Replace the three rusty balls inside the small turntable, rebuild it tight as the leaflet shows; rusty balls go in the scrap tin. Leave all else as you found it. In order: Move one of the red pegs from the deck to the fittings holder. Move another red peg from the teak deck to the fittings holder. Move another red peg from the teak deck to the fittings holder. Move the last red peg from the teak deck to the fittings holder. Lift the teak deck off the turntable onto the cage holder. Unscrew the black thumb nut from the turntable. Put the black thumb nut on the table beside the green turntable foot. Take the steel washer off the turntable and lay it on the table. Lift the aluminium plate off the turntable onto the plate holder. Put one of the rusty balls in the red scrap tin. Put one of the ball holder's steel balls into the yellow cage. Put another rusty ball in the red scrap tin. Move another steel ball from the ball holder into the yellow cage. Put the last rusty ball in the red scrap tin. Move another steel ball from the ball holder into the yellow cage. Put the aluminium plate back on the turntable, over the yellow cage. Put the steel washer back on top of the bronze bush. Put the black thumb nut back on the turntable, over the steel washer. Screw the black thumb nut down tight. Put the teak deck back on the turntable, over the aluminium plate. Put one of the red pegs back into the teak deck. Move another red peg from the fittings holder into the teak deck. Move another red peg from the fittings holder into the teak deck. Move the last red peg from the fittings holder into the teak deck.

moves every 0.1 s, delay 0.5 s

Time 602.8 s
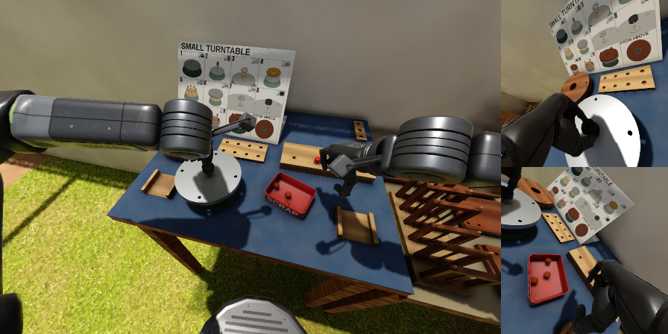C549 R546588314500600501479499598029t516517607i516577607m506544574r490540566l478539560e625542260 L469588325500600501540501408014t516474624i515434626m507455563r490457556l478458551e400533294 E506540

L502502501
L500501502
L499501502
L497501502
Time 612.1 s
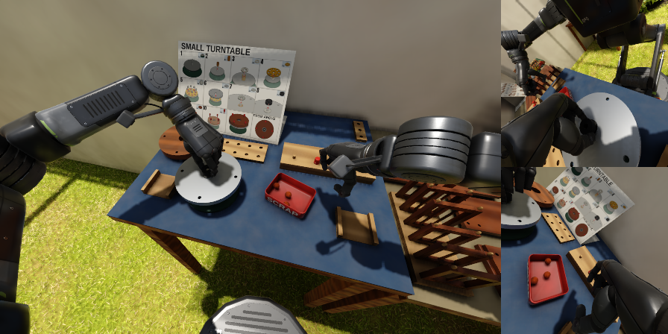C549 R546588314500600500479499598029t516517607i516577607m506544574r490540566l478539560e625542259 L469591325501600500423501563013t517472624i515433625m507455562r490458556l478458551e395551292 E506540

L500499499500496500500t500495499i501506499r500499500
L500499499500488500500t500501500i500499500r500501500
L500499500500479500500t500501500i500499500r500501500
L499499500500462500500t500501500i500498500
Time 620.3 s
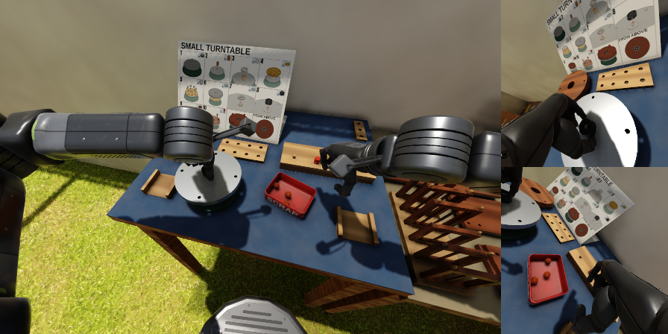C549 R546588314500600501479499598029t516517607i516577607m506544574r490540566l478539560e625542259 L469591325500600500540500408021t515478624i515428625m506456574r490460566l479461559e400543295 E506540

Lt501487497i502516496m500500499r500500498l500499499
Lt502475491i504528490m500500497r500500497l500500498
Lt504467487i506535485r500500497l500500497
L500499499500507500500m500500497r500500497l501500497
L500499499500520500500m500500497r500500497
L499499499500537500500t504467486i506534485m500500497r500500497l501499498
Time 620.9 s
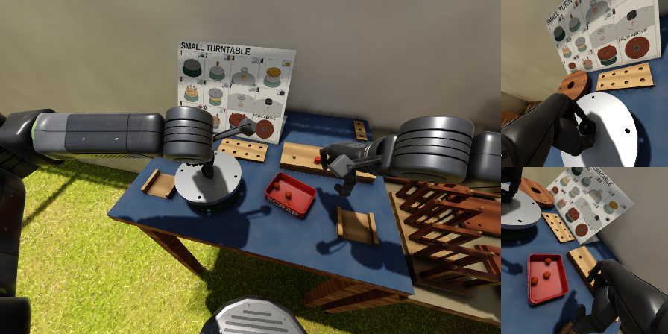C549 R546588314500600501479499598029t516517607i516577607m506544574r490540566l478539560e625542259 L469591325500600500540500408015t515473624i515432625m506456574r490460566l479461559e400543295 E506540

L499499499500551500500m500500497r500500497l500500498e458504467
L499499499500557500500
L499499499500558499500m500500497r500499497l500500498e464503464
L499499500500555499500
L499499500500552499500m500500497l500499498
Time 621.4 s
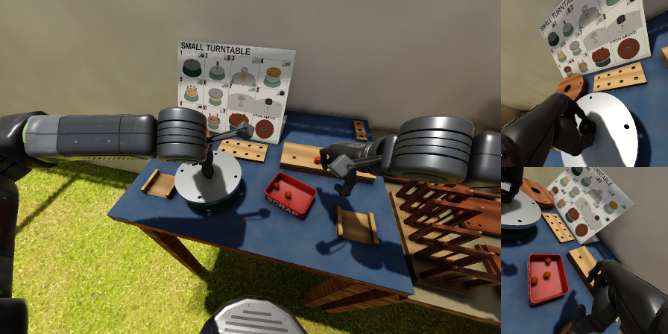C549 R546588314500600501479499598029t516517607i516577607m506544574r490540566l478539560e625542259 L469591325500600500531500405013t515472624i516433625m507456570r490460562l479461556e398543293 E506540

L499499500500549499500e493503491
L499499500500549499500t501468486m500499498r499499499l500499499
L499499500500549499500
L500499500500551499500e514520517
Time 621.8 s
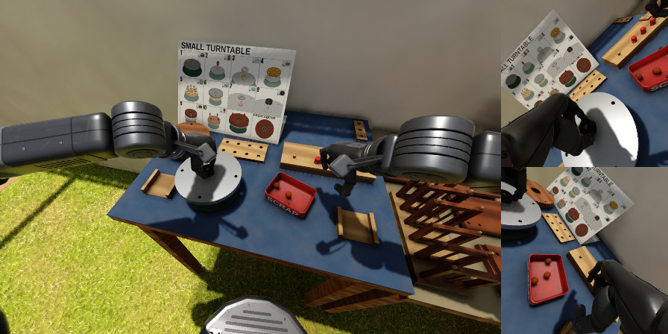C549 R546588314500600501479499598029t516517607i516577607m506544574r490540566l478539560e625542259 L469591325499600499455499411013t516472624i515433625m507456566r491459558l479460553e384545281 E506540

L500499500499555500500t501468487r500498499l500499500
L500499500499559500500
L500499500499562500500
L500499500500558500500
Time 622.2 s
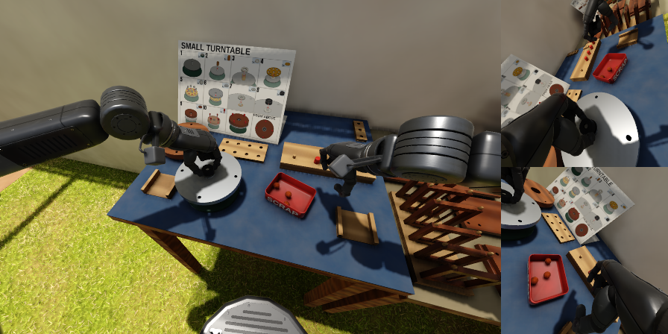C549 R546588314500600501479499598029t516517607i516577607m506544574r490540566l478539560e625542260 L469591325499600500410499457013t517472624i515433625m507456563r490459557l479459551e379546276 E506540

L500499500500539500500
hold
hold
Lt499468487
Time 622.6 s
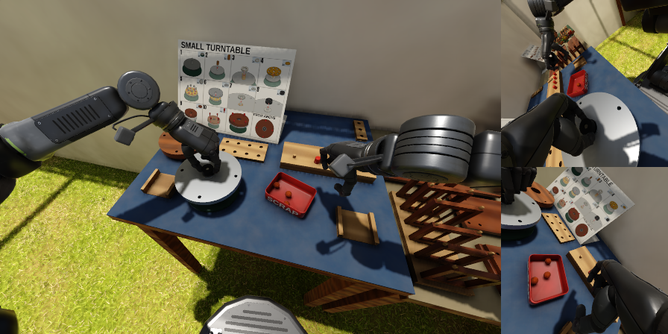C549 R546588314500600501479499598029t516517607i516577607m506544574r490540566l478539560e625542259 L469590325499600500401499517013t517472624i515433625m507455563r490457556l478458551e386552284 E506540

Lt499469488i506533486
L500499499499499501500t500485495i503517495
L500499500499497501500t501500500i499500500
L500499500500491500500t501501500i499499500
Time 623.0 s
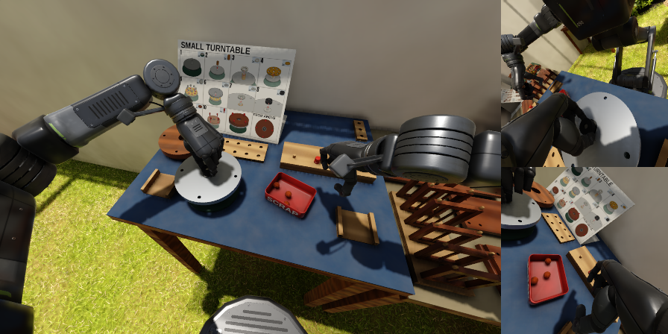C549 R546588314500600501479499598029t516517607i516577607m506544574r490540566l478539560e625542259 L469590325501600501424500566013t517472624i515433625m507455563r490457556l478458551e397554293 E506540

L499499500500484500500t501501500i500499500e488496491
L499499499500469500500t500501500i500499500
L499499498500453501500t500503500i500498500
L499499498500443500500t499508500i500494500m500501505r500500503l500500502
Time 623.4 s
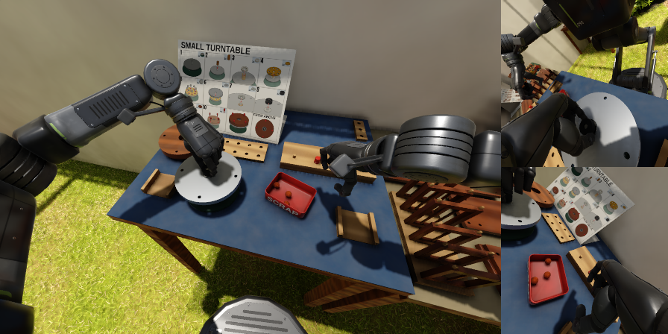C549 R546588314500600501479499598029t516517607i516577607m506544574r490540566l478539560e625542259 L469591325500600500424500565014t516473624i515432625m507455563r490457556l478458551e397554293 E506540

L499499498500442500500t499506500m500501506r500502506l501502505e468491469
L500498498500444499500t499503500i501498500m500500506r500504505l500501503
L501498498501447499500i500501500m500500506r500502505l501502505
L501499498501449499500i500502500m500500505r500499503
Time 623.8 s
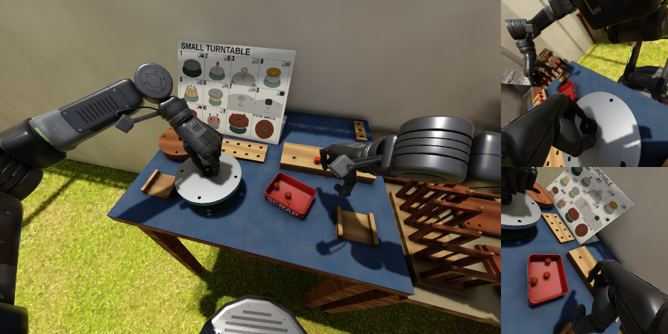C549 R546588314500600501479499598029t516517607i516577607m506544574r490540566l478539560e625542259 L469591325500600500409500541018t517475624i515429626m507455563r490457556l478458551e393553290 E506540

L501499498500450500500r500499503
L500499499500449500500r500500502l500500502
L501498499500447500500t499500500
L501499499500443500500m500500501r500501501
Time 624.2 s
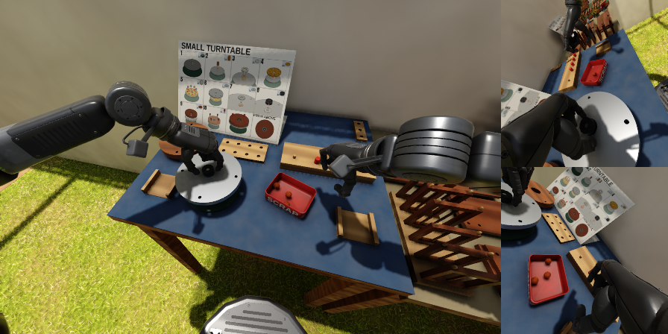C549 R546588314500600501479499598029t516517607i516577607m506544574r490540566l478539560e625542259 L468591325499600499405499469026t516481624i515425626m507456569r490460561l478460555e382551279 E506540

L502499499500441500500
L502499500500438501500e548494542
L502498499500441501500e551484539
L501498499501461502500
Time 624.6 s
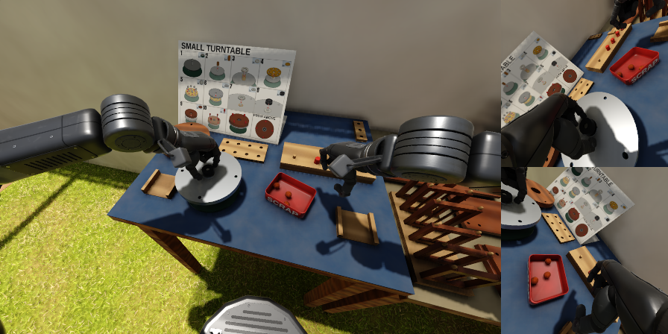C549 R546588314500600501479499598029t516517607i516577607m506544574r490540566l478539560e625542260 L468591325500600499443499418025t516481624i515426626m507456573r490459565l479461559e380548277 E506540

L499499499501482502500
L498499499
hold
hold
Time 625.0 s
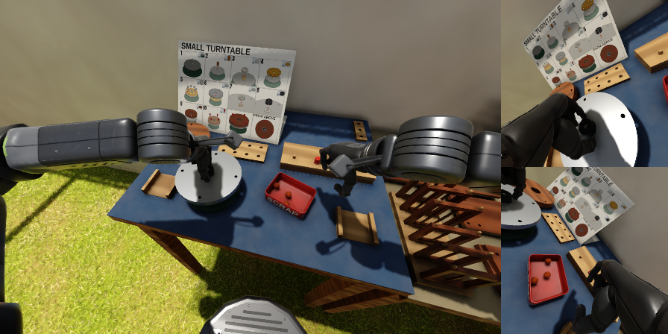C549 R546588314500600501479499598029t516517607i516577607m506544574r490540566l478539560e625542260 L469591325501600499516499401024t515481624i515426626m507456574r490460566l479461559e391547289 E506540

hold
Lt500497500i500504500
Lt500496500i500506500
Lt500496501i500506500
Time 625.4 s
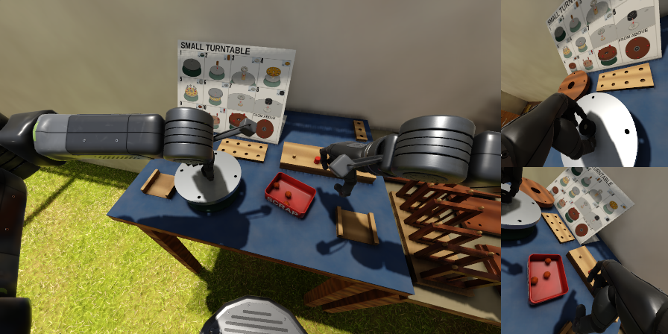C549 R546588314500600501479499598029t516517607i516577607m506544574r490540566l478539560e625542259 L469590325500600501540501408024t515481624i515426626m507456574r490460566l479461559e400543295 E506540

Lt500496501i500506500
Lt500496500i500501500
Lt500494500
Lt500498499i500504499
Lt501485496i502518495m500500498r500500499l500500499
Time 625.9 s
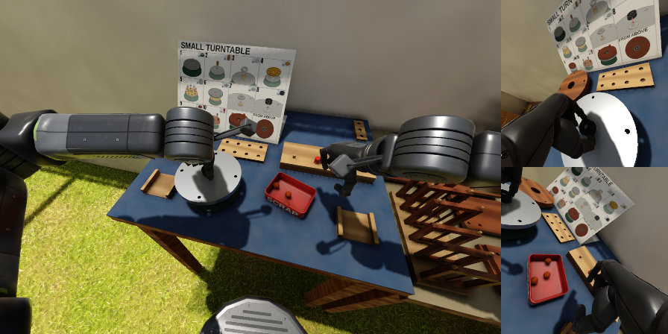C549 R546588314500600501479499598029t516517607i516577607m506544574r490540566l478539560e625542259 L469590325500600500540500408020t515478624i515430626m507456574r490460566l479461559e400543295 E506540

Lt503473490i505530489m500500497r500500497l501500497
Lt504465486i507537484m500500497
L500499499500503500500m500500497r500500497l501499497
L500499499499515500500m500500497r500500497l501500498
L499499499499530500500i506535484m500500497l500500498e472500481
L499499499500546499500m500500497r500500497l500500498
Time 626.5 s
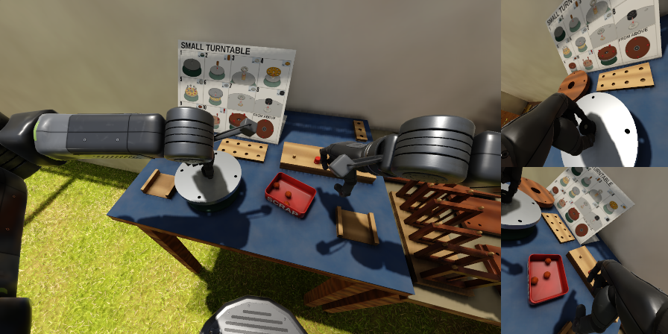C549 R546588314500600501479499598029t516517607i516577607m506544574r490540566l478539560e625542259 L469591325500600500540500408014t515473624i515432626m507456573r490460565l478461559e400543295 E506540

L499499498500555499500
L499500499500558499500m500500497r500499497l500499498e461505463
L499499499500556499500
L499499499500554499500m500500497l500499498e479500476
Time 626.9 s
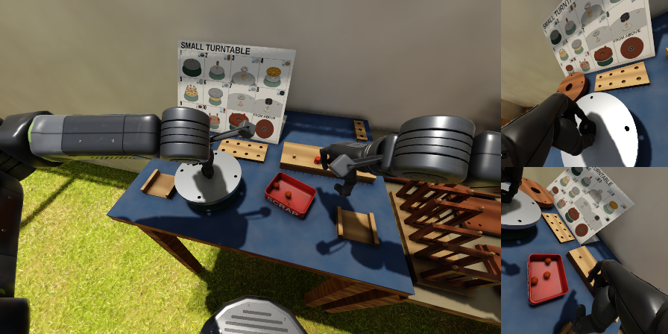C549 R546588314500600501479499598029t516517607i516577607m506544574r490540566l478539560e625542259 L469591325499600500530500404013t515473624i515433625m507456569r490460561l479460555e399544294 E506540

L499499500500551499500m500499498r499499499
L499499500500549499500
L499499500500549499500
L499499500500550499500t502466486m500500499r500499499l500499499e511517513
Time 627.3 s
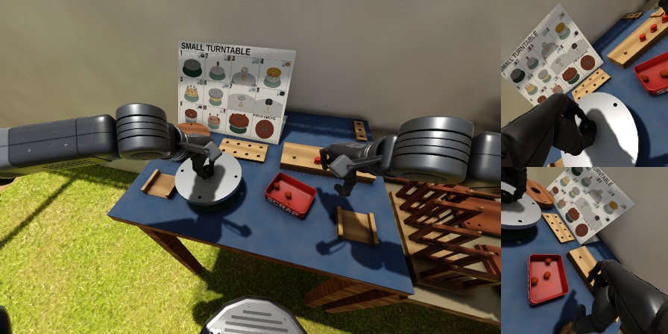C549 R546588314500600501479499598029t516517607i516577607m506544574r490540566l478539560e625542259 L469591325499600499462499408013t516473624i515433625m507456566r490460558l479460553e385545282 E506540

L499499500500554500500
L499500500499559500500
L500499500499562500500
L500499500499563500500
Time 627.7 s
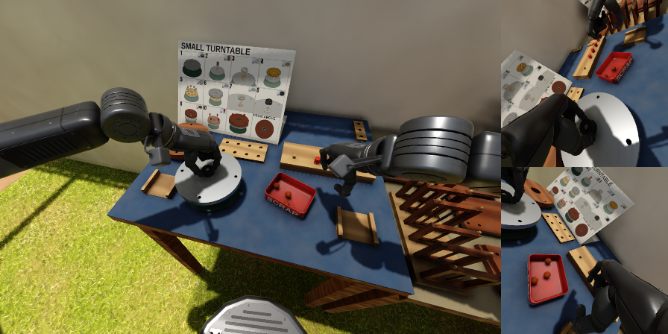C549 R546588314500600501479499598029t516517607i516577607m506544574r490540566l478539560e625542260 L469591325499600500413499450013t517473624i515433625m507455563r490459557l478459551e379546276 E506540

L500499499500547500500
L499499499500526500500
L499499499
hold
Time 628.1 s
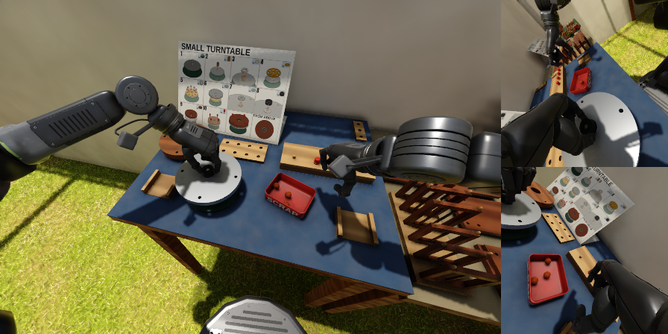C549 R546588315500600501479499598029t516517607i516577607m506544574r490540566l478539560e625542260 L469591325500600500402499519013t517472624i515433625m507455563r490458556l478458551e385552283 E506540

hold
L499499500499498501500t500477493i504524492r500499500
L499499500499495500500t500495499i501506499r500499500
L499499500500488500500t500501500i500499500r500501500
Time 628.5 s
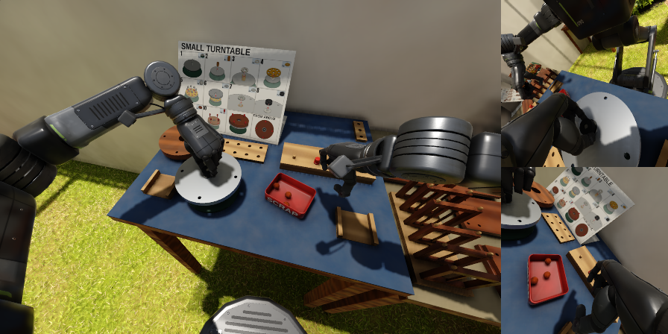C549 R546588314500600501479499598029t516517607i516577607m506544574r490540566l478539560e625542259 L469591325501600501424500566013t517472624i515433625m507455562r490458556l478458551e396554293 E506540

L499499499500479500500t500501500r500501500
L499499499500463501500t500502500i499499500e474496480
L499499499500448500500t501502500i500499500
L499499499501441500500t500507499i500495499m500501503r500501502l500501501
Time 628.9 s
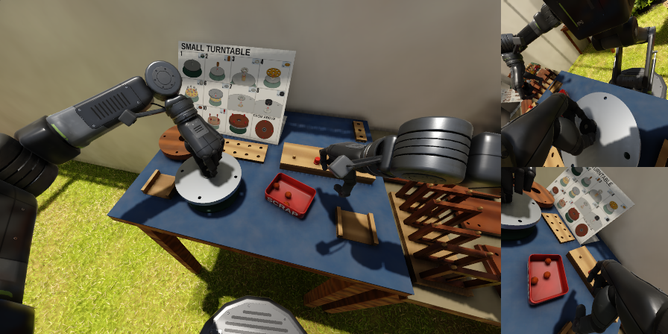C549 R546588314500600501479499598029t516517607i516577607m506544574r490540566l478539560e625542260 L469591325500600500424500565014t517473624i516433626m507455562r490457556l478458551e397554293 E506540

L500499498501442499500t499506500i500494499m500501507r500501506l501502505
L501499498501446499500t499504500m499501508l500501504e479488477
L501499498500448499500t499501500i500500501m499500506l501502504
L501498498500449500500i500502500m500500505r500500502l500501504
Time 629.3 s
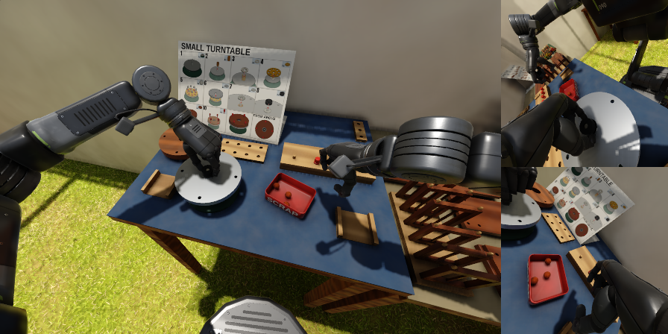C549 R546588314500600500479499598029t516517607i516577607m506544574r490540566l478539560e625542259 L469591325499600500406499535018t516475625i515430626m507455562r490458556l478458551e392554289 E506540

L501498498500449500500m500500503r500500502l501501504
L501499499500449500500t499500500m500500502r500500502l500500502
L501499499500447500500r500500502l500500502
L501499499501443500500r500500502l500500501
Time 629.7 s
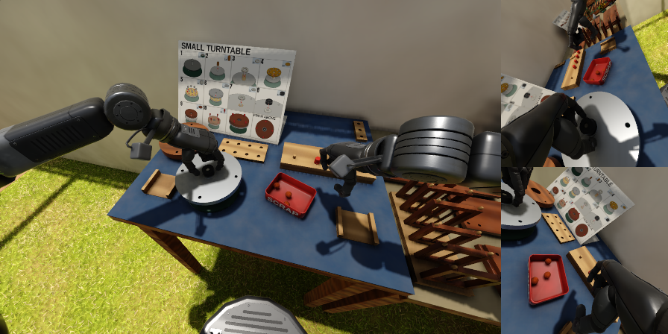C549 R546588314500600501479499598029t516517607i516577607m506544574r490540566l478539560e625542260 L469591325499600500407499463026t516481624i515424625m506457570r490459562l478460555e381551278 E506540

L501498499501440500500
L501499499500437500500e550492541
L501498499500448501500e546486534
L501499499500469502500
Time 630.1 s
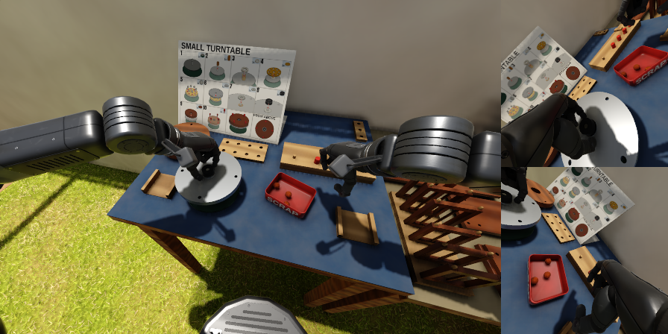C549 R546588314500600501479499598029t516517607i516577607m506544574r490540566l478539560e625542260 L469591325500600499449499414024t515481624i515426625m506457574r490459564l479461559e381548278 E506540

hold
hold
hold
L499499499
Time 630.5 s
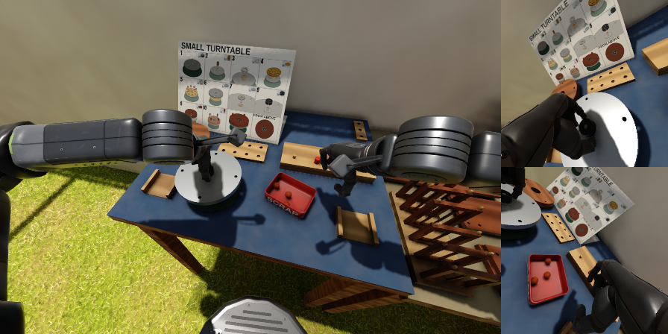C549 R546588314500600501479499598029t516517607i516577607m506544574r490540566l478539560e625542260 L469591325502600500524499403025t515481624i515426625m506457574r490459566l478461560e393547290 E506540

hold
Lt500495500i500504500
hold
Li500504500
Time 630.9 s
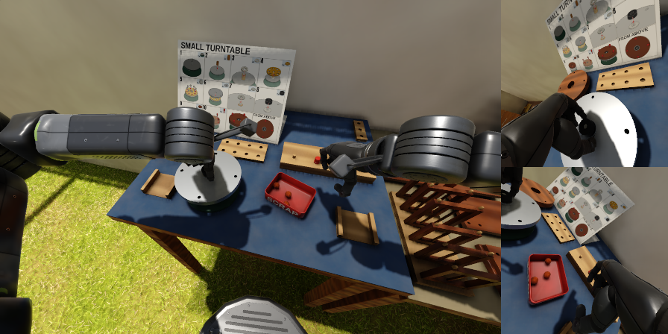C549 R546588314500600501479499598029t516517607i516577607m506544574r490540566l478539560e625542259 L469591325500600500540500409025t515481624i515426625m506457574r490459566l478461560e400544295 E506540

Lt500496500i500504500
Li500504500
Lt500496500i500499500
Lt500501500i500501500
Lt501488497i502514497m500500499r500500499l501500499
